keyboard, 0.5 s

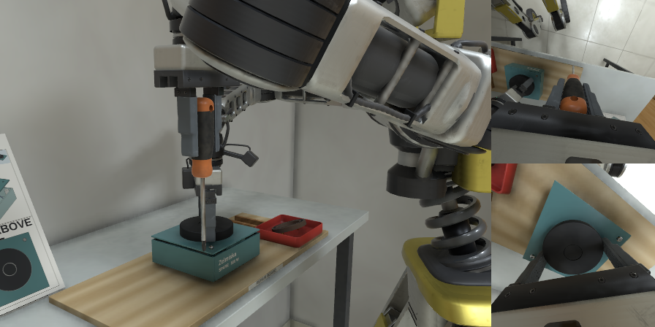R -75 282 810, 0 100 0, 18 0 -98, 102. L -57 85 555, 1 100 0, -56 0 -83, 33. Base. Camera 368, 0 19 98, 100 0 0

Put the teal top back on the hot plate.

R> f6 x15 L> x10
